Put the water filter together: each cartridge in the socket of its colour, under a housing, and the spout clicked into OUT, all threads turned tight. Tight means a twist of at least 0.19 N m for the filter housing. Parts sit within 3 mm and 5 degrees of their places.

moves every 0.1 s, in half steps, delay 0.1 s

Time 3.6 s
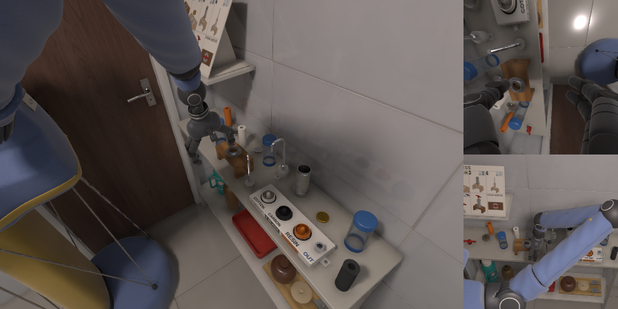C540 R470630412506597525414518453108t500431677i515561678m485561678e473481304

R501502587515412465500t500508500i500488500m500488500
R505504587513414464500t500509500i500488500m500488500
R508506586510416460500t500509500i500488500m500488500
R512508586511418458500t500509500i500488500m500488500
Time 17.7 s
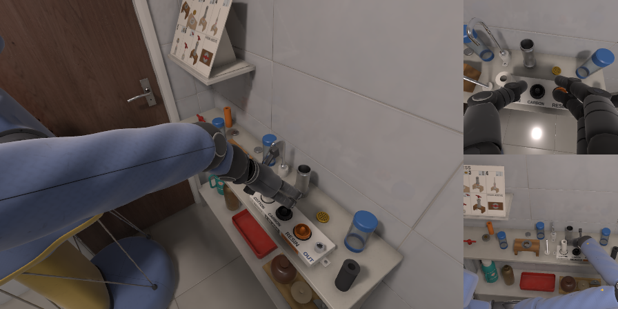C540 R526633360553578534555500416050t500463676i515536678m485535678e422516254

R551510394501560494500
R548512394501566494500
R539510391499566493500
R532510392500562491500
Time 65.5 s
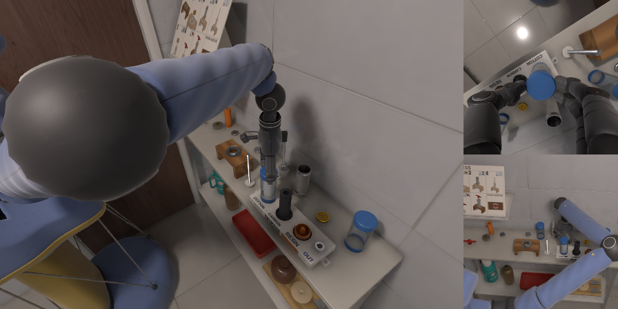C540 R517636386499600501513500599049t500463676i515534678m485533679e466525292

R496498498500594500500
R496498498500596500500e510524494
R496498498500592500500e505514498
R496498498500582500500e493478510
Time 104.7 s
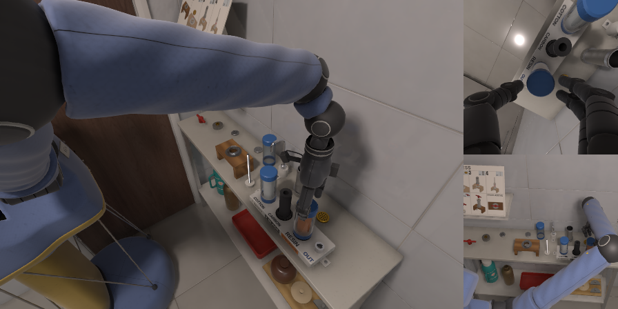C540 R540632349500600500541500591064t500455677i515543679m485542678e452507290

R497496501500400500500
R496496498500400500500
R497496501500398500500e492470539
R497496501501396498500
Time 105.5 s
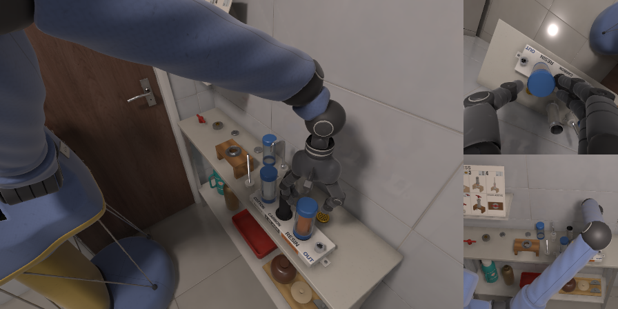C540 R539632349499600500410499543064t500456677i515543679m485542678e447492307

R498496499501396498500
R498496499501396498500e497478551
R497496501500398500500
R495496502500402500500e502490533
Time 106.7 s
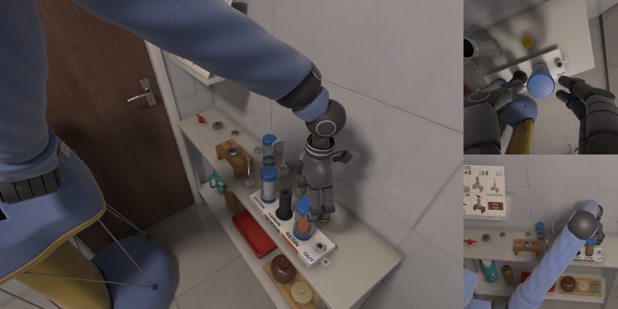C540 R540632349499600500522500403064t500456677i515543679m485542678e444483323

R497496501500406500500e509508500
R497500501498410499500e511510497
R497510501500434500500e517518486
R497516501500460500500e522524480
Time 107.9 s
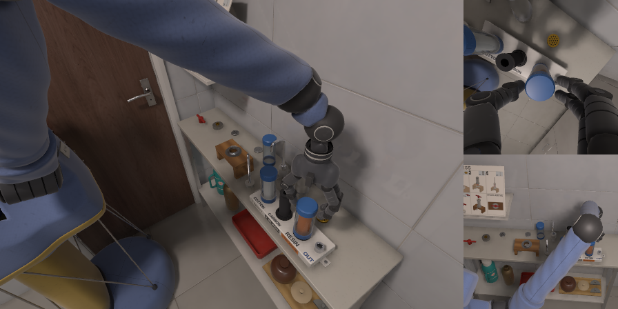C540 R540635349499600500585501448057t500459677i515538679m485538678e446487317

Ri500494500m500495500
Ri500494500m500495500
Ri500494500m500495500
R498498499500502500500t500503499i500497499m500498499
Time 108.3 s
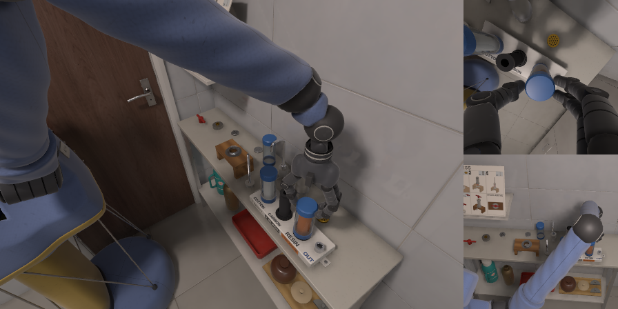C540 R540635349499600500585500448052t500459677i515533679m485534678e446487317

R496498500500520500500t500508498i500495498m500496499e516526463
R496498500500542500500t500513497i500493497m500493498e521546432
R496496498500570500500t500513497i500491497m500491498
R496496498500592500500i500490498e521544450
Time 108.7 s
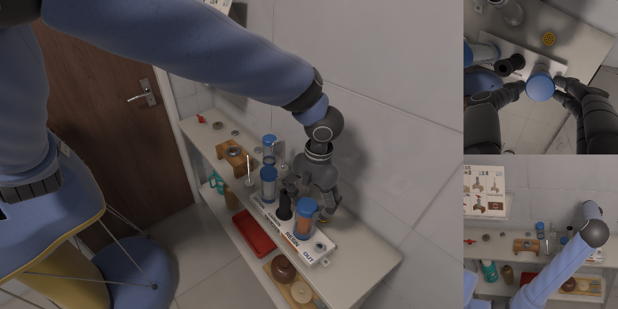C540 R540635349499600500572501430050t500461676i515532678m485533678e447491310

R497496501500600500500
R497496501500602500500
R497496501500602500500
R496496503500602500500
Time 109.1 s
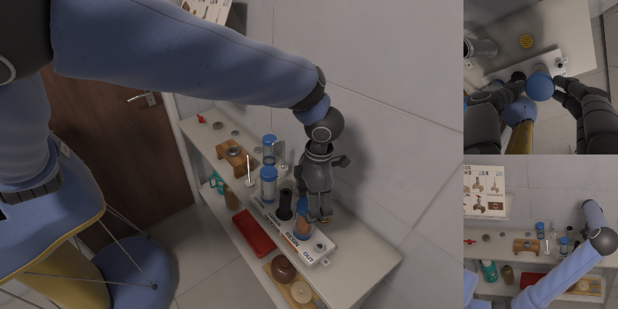C540 R540635349499600500504500400049t500461676i515532678m485533678e450499299

R496496503500602500500
R497496501500602500500
R497496501500598500500
R499496502500590500500
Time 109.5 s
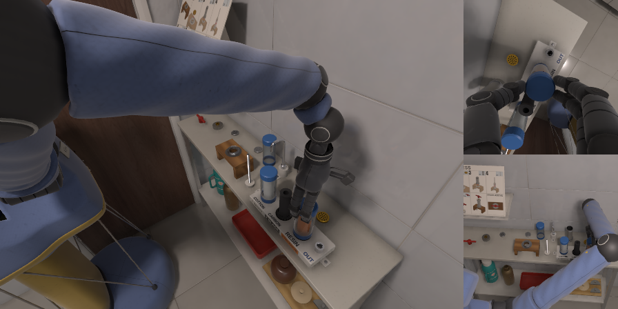C540 R539635349499600500434500425049t500461676i515532678m485533678e452507291

R499496502500588500500e513524489
R499496502500592500500
R499496502499594497500
R499496502499596497500
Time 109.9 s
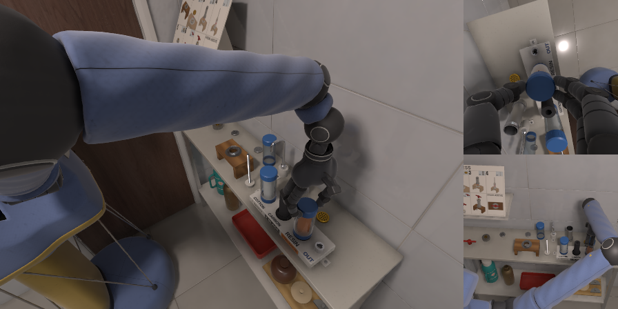C540 R539635349499600500403499476049t500462676i515533678m485534678e454512287

R499496502500598500500
R499496502500598500500
R499496502501598498500
R499498502501598498500
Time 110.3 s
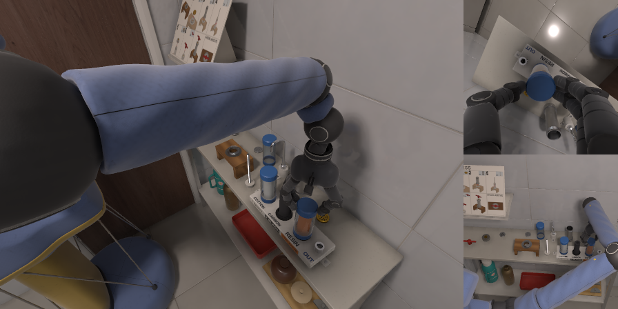C540 R539635349499600500412499547049t500462676i515533678m485534678e456519283

R500496500498596499500
R502496501498596499500
R501498503498598499500i500489497m500489498
R500496500501598498500
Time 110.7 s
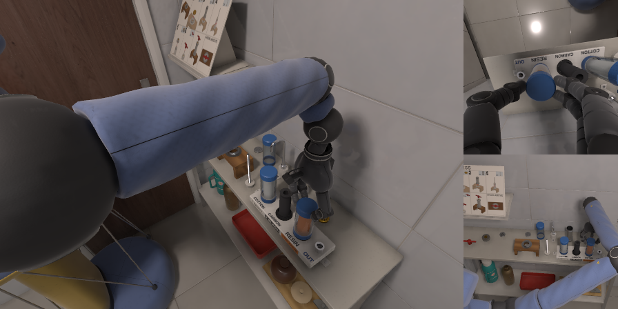C540 R539635349499600500466500594049t500462676i515533678m485534678e458525279

R500498500501598498500
R501498498498598499500
R501498498497594501500
R500498500500590500500
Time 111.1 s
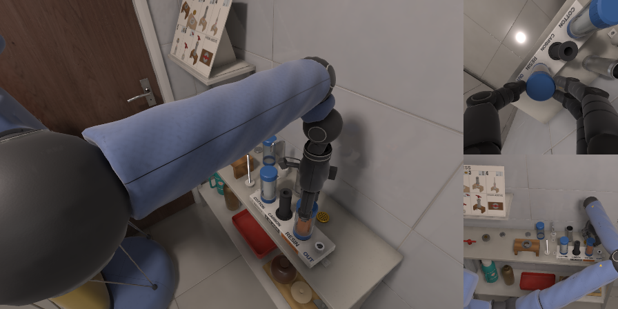C540 R539636350499600500546500589049t500462676i515533678m485534678e460531277

R501498498500588500500e502494505
R499496497498588499500
R498496499498588499500
R499498497500590500500
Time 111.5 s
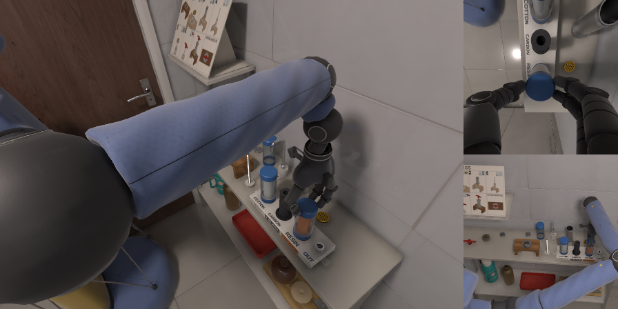C540 R539636350500600500588500548049t500461676i515532678m485533678e460531277

R497498496500594500500
R496498498500586500500e500488509
R496496498500572500500e489454524
R496496498498546499500e492460523
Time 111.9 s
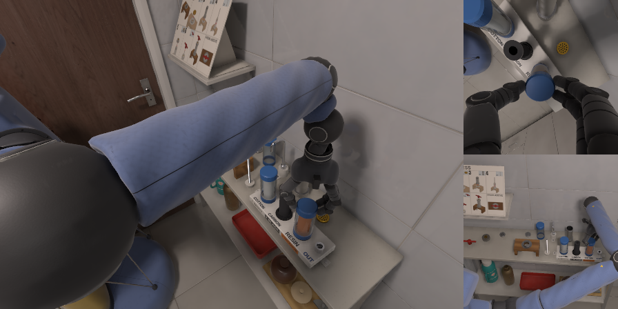C540 R540636350499600500597501476049t500461676i515532678m485533678e460533276

hold
R496496498500502500500
hold
Rt500510498i500492498m500492498
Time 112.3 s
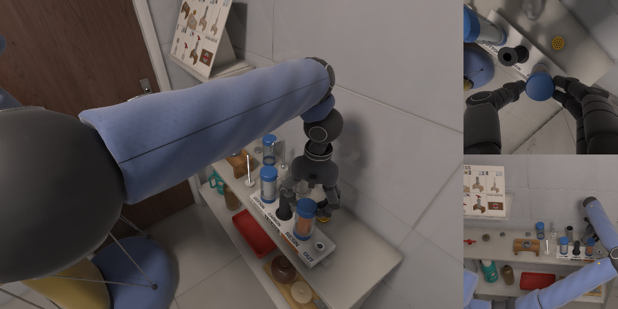C540 R540636350500600500593500463049t500461676i515532678m485533678e459527279

Rt500504499i500497499m500497499e502494505
R496494498t500499500i500501500m500501500e499486511
Rt500498500i500502500m500502500e500488509
Rt500497500i500503500m500503500
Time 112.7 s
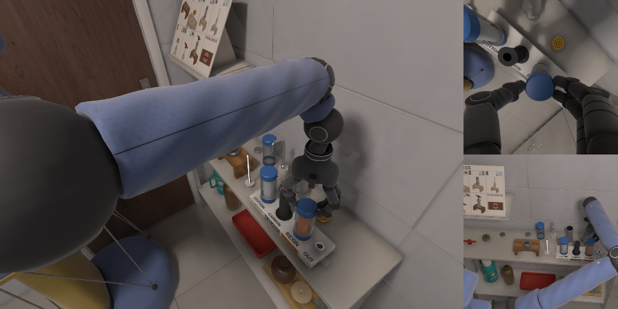C540 R540636350500600500593500463052t500459676i515533678m485534678e458526279

R496486500500490500500t500496500i500504500m500504500e496480511
R497478501500478500500t500495500i500509500m500508500e492470519
R496478503500450500500t500497500e492472519
R497488501500422500500t500501500e495476518
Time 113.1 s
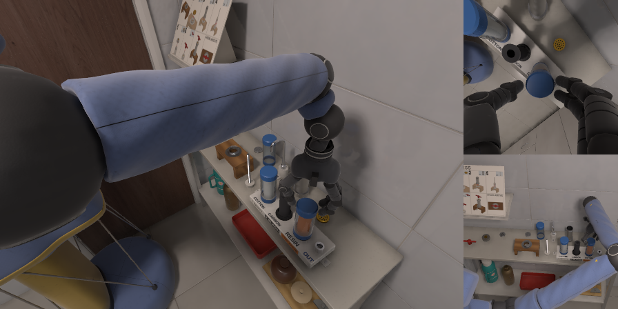C540 R540633349500600500597500475062t500455676i515539678m485539678e457521281

R498496499500406500500t500502500i500502500m500502500e495476518
R498496499500400500500
R497496501500402500500
R497496501500408500500
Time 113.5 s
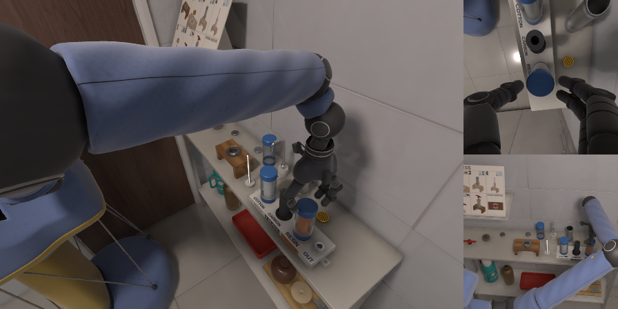C540 R540633349499600500594501535064t500456676i515543678m485542678e455514285

R497496501501414498500e498488512
R496496498500410500500
R497496501500404500500
R497496501500402500500
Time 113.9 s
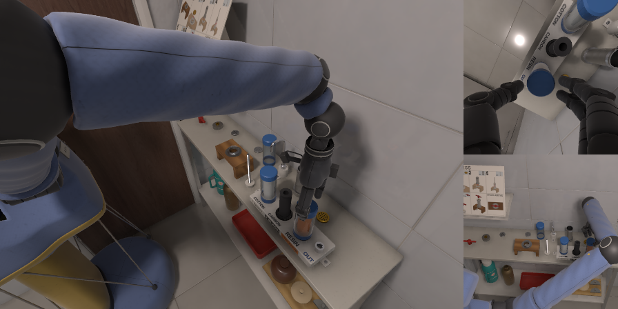C540 R540633349499600500542501591064t500456676i515543678m485542678e453509289

R497494501500400500500
R496496500500400500500
R497496501500400500500
R498496499501398498500
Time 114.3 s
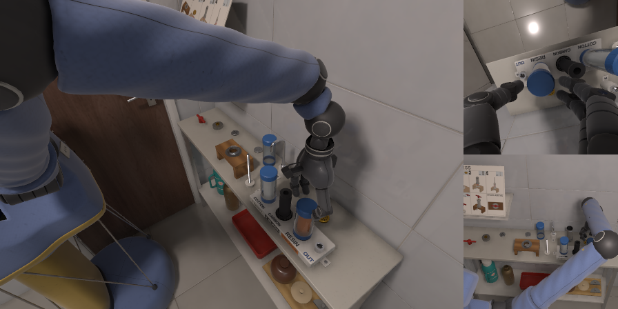C540 R540633349499600500477500597064t500456676i515543678m485542678e451502295

R496496500500398500500e493470537
R496496500500396500500
R499496502500394500500
R497496501501394498500e495474547
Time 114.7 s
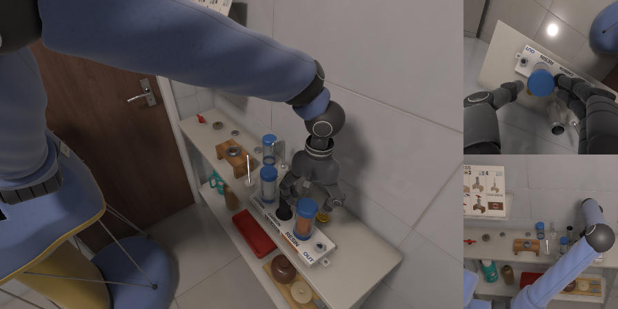C540 R539633349499600500410499544064t500456676i515543678m485542678e448495303

R498496499501396498500
R496494500500396500500
R497496501500396500500
R497496501501396498500
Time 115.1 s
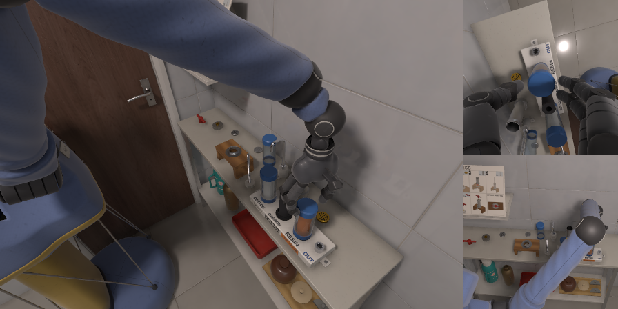C540 R539632349499600500406499467064t500456676i515543678m485542678e446488314

R496496498501396498500
R496496500500400500500e504494525
R497496501500404500500e511506506
R498498499500404500500e511508497
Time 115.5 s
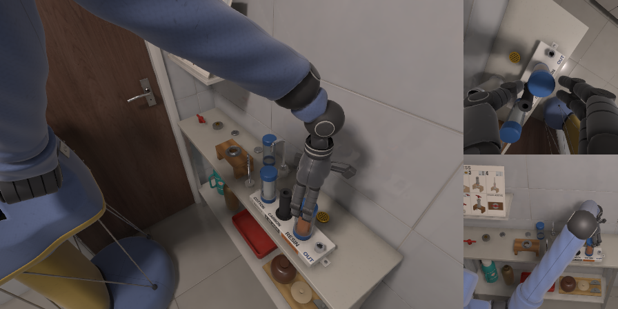C540 R539632350499600500455500411064t500456676i515543678m485542678e444483323

R496498498500404500500e510508499
R497496501500404500500e509508500
R497496501500404500500e509508500
R497496501500404500500e510508499
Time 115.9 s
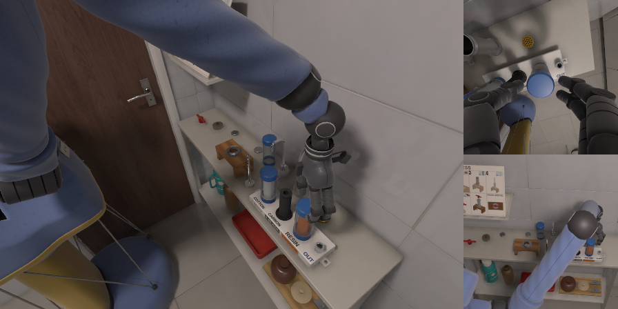C540 R540633349499600500526500403064t500456676i515543678m485542678e444483323

R496496500500404500500e510508499
R497502501500420500500e514514492
R497514501500446500500e521522482
R498516499500470500500e521524482
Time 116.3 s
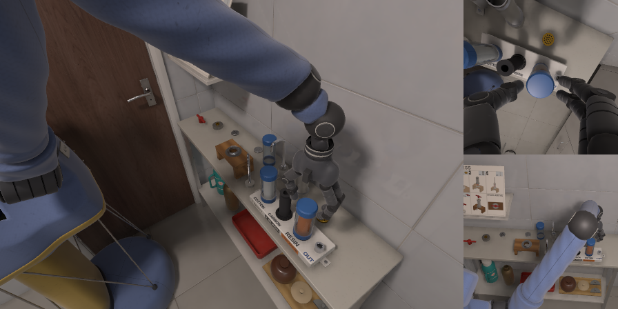C540 R540633349499600500578501438064t500456676i515543678m485542678e444484322

R497506501500488500500e515516490
hold
hold
hold
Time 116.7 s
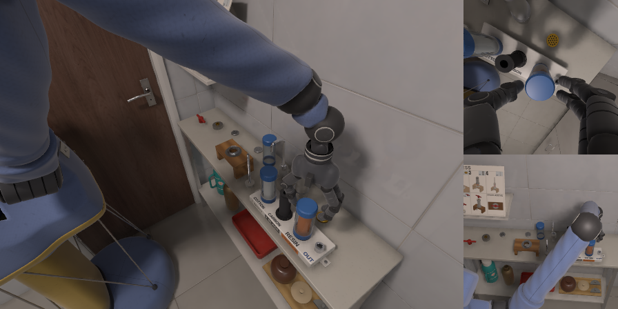C540 R540635349499600500584501445064t500456676i515543678m485542678e446486320

R498498499t500505500i500495500m500495500e511512492
R498500499e513516484
Ri500495500m500495500e511514488
Rt500499500i500495500m500495500
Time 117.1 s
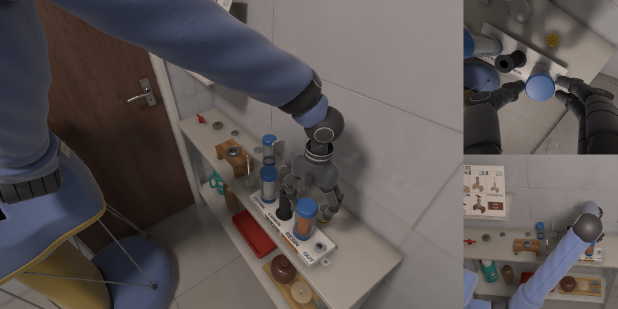C540 R540636349499600500584501445058t500459676i515540678m485540678e446487318

Rt500499500i500495500m500495500
Ri500495500m500495500
Ri500495500m500495500
R497498501500502500500i500495500m500500499
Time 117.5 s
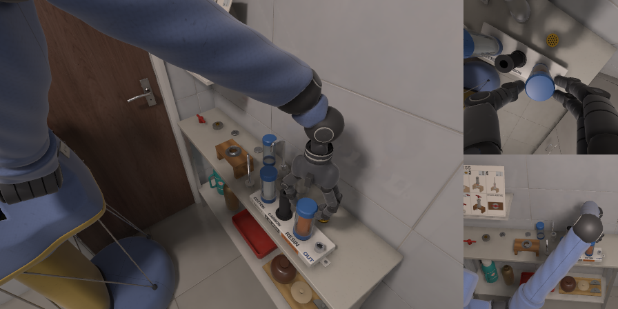C540 R540636349499600500584501445054t500458676i515534678m485535678e446487317

R497498501500520500500i500495500m500501500e516526463
R496498500500542500500t500504499i500498499m500497499e521546432
R495498497500570500500t500509498i500494498m500492498e523550433
R496496500498592499500t500515497i500490497m500487497
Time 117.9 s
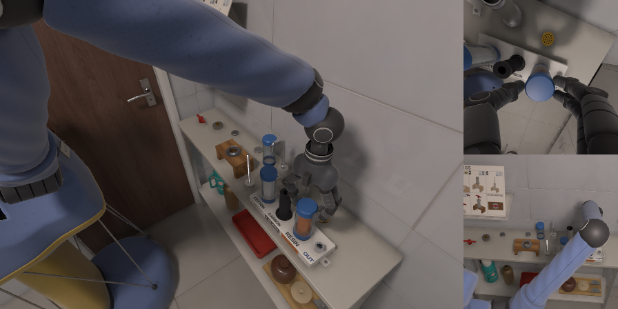C540 R540636349499600500569501428052t500459676i515532678m485534678e448491310

R495496502498602499500t500515497i500489497
R495496502500604500500m500488498
R497496501500604500500
R497496501500604500500i500488497
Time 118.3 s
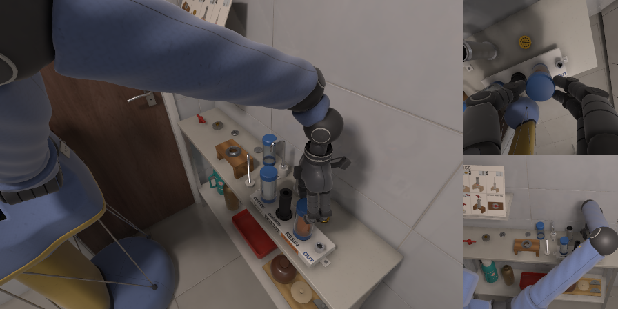C540 R540636349500600500500500400049t500461676i515531678m485533678e450499299

R496496503500602500500
R496496503500600500500
R496496503500596500500
R498496504500590500500
